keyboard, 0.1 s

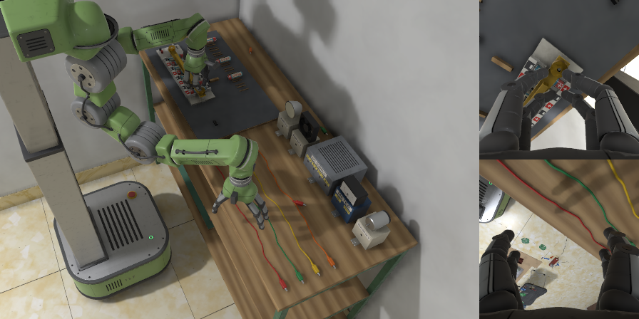R 71 1114 680, 6 99 -10, 92 -9 -38, 126, tips 18 -74 147, 18 74 147, -18 74 147, -18 -74 147. L -90 1128 1238, 0 100 1, -43 0 -90, 19, tips 19 11 146, 18 -24 151, -18 -12 146, -18 11 147. Base. Camera 1206, 5 78 62, 100 -6 0

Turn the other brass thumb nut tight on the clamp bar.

L> s4 q13 x2 index 0 7 -2
